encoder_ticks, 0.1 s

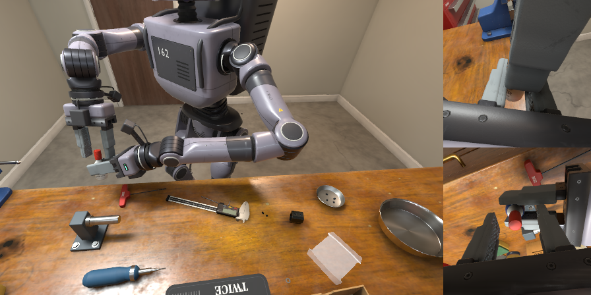R joints 96 -12 -86 55 -97 77 -148, 520 135 140, 27 23 -94, -59 81 2, 50. L joints 52 57 -65 108 -102 14 -31, 535 138 102, 62 -73 -26, -77 -53 -34, 26. Torso joints 377. Camera 625 624 497, -59 -48 -65, -64 77 2
3137,1911,1069,2676,947,2926,368,50,2635,2691,1308,3277,890,2208,1695,26,377

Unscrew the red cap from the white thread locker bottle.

3139,1913,1071,2681,948,2929,372,50,2635,2692,1309,3277,889,2209,1695,0,377
